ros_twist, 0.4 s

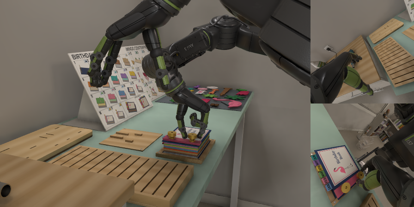R 399 -81 47, 0 1 -100, -91 -41 -1, 14, tips 16 26 124, 16 67 126, 6 43 69, -10 40 60, -22 40 54. L 457 240 240, 0 0 -100, -100 0 0, 96, tips 15 12 123, 21 -106 124, 4 -106 125, -13 -107 122, -28 -104 102. Base. Camera 261 763 331, 27 -93 -23, -96 -29 2

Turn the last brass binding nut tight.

right_twist: {linear: {x: 0.001, y: -0.002, z: 0.003}, angular: {x: 0.00, y: -0.01, z: 2.19}}
right_gripper: {position: 0.015}
right_thumb: {thumb_x: 0.000, thumb_y: 0.000, thumb_z: 0.000}
right_index: {index_x: -0.002, index_y: 0.000, index_z: 0.000}
right_middle: {middle_x: 0.000, middle_y: 0.001, middle_z: 0.006}
right_ring: {ring_x: 0.000, ring_y: 0.000, ring_z: 0.004}
right_little: {little_x: -0.003, little_y: 0.002, little_z: 0.002}
left_twist: {linear: {x: 0.000, y: 0.000, z: 0.000}, angular: {x: 0.00, y: 0.00, z: 0.00}}
left_gripper: {position: 0.096}
left_thumb: {thumb_x: 0.000, thumb_y: 0.000, thumb_z: 0.000}
left_index: {index_x: 0.000, index_y: 0.000, index_z: 0.000}
left_middle: {middle_x: 0.000, middle_y: 0.000, middle_z: 0.000}
left_ring: {ring_x: 0.000, ring_y: 0.000, ring_z: 0.000}
left_little: {little_x: 0.000, little_y: 0.000, little_z: 0.000}
cmd_vel: {linear: {x: 0.000, y: 0.000}, angular: {z: 0.000}}
